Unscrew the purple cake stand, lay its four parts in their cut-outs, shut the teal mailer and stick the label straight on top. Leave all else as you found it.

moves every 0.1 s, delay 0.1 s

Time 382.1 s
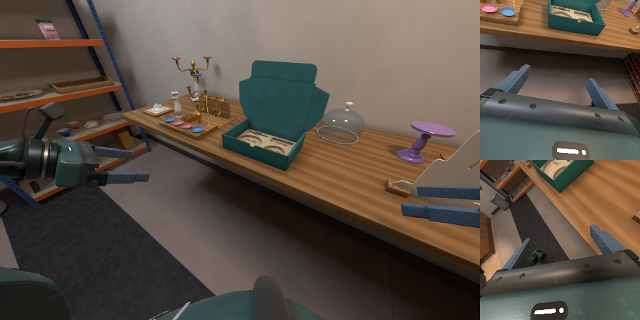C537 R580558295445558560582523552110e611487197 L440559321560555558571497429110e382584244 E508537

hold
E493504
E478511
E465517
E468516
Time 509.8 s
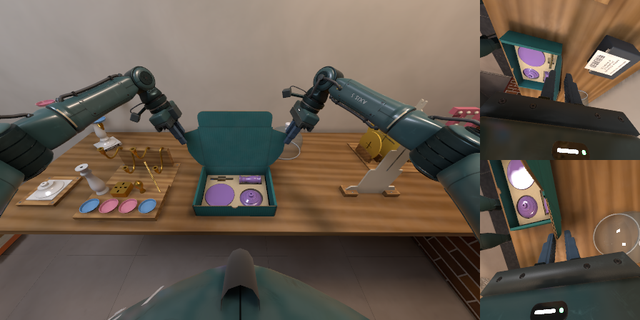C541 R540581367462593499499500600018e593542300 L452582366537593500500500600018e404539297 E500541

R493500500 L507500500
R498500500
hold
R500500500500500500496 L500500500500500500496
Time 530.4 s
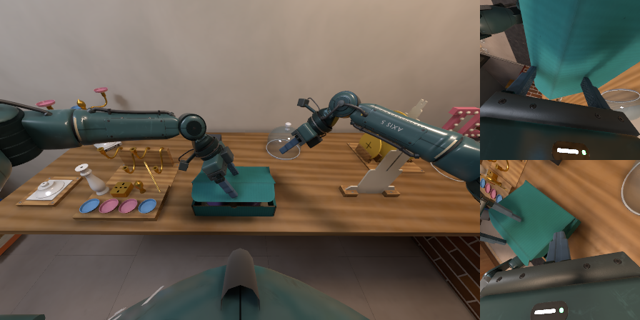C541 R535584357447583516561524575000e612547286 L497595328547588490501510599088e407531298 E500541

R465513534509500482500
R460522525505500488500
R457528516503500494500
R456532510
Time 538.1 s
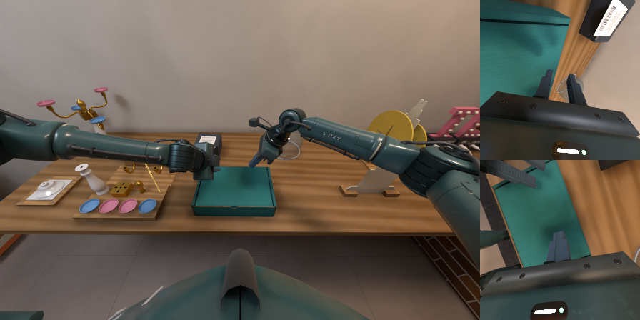C541 R512599351451587506512500599000e594552298 L479599357524570567500431572026e402529295 E500541

R504500494500494501500 L480506553513493508500e517515511
L481508549512493507500e517516510
L481512534509495505500e510515506
L480516519505498503500
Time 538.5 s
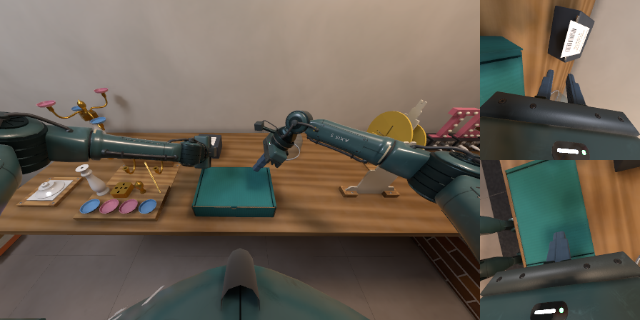C541 R514599348449586501501500600000e597553296 L470602380509558581502418558026e409536299 E500541

R500499500 L481515508502499501500
L484513502
L492508500
L498502500
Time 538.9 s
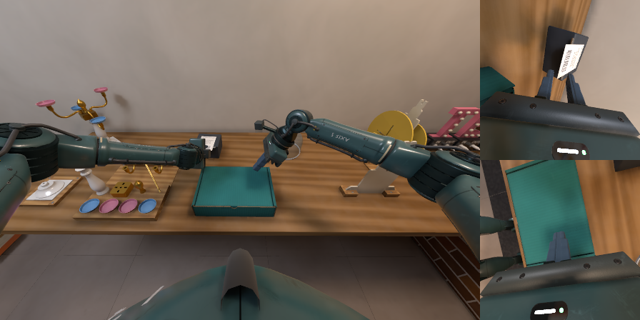C541 R514599348449586501502500600000e597552296 L462608386505554584503416554026e408541299 E500541

hold
hold
hold
L497502504501500500500
L494504509
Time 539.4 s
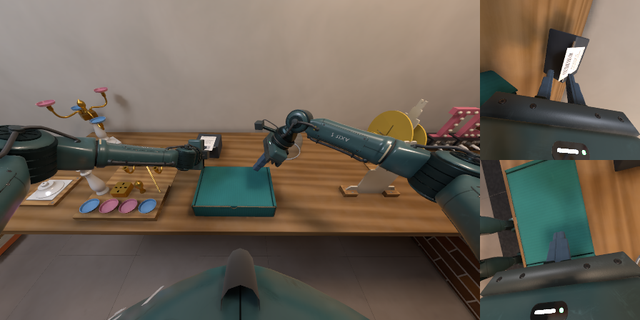C541 R514599348449586501502500600000e597552296 L461608386505554584503416554026e407541299 E500541

L495505511
L497503511501500500500
L499502511
L500501511
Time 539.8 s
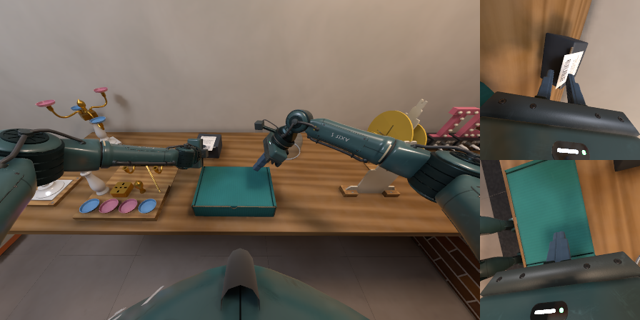C541 R514599348449586501502500600000e597552296 L459610391505553585503415552026e408543299 E500541

L501501511
L501500509500500500495
L500499505
L499499502500500500495
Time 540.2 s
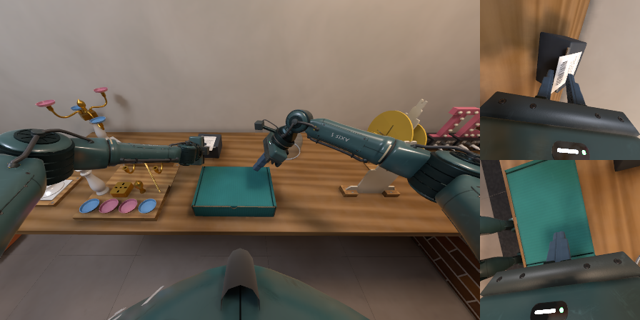C541 R514599348449586501502500600000e597552296 L459610395505552585503415552021e411544300 E500541

L500498500500500500495
L500496500
L500495500500500500495
L500495500
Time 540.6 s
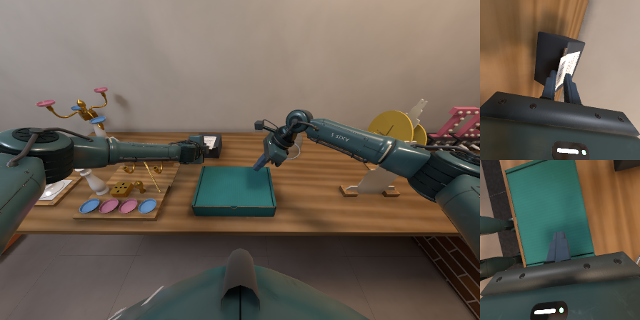C541 R514599348449586501502500600000e597552296 L459609395506552585503415552012e411543301 E500541

L500496500500500500497
hold
L500499500500500500497
hold
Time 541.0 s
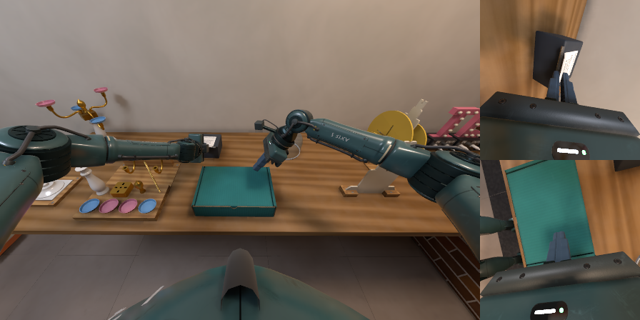C541 R514599348449586501502500600000e597552296 L459608395506553585503415552001e411542300 E500541

hold
hold
L500492497
L499484495e495485499
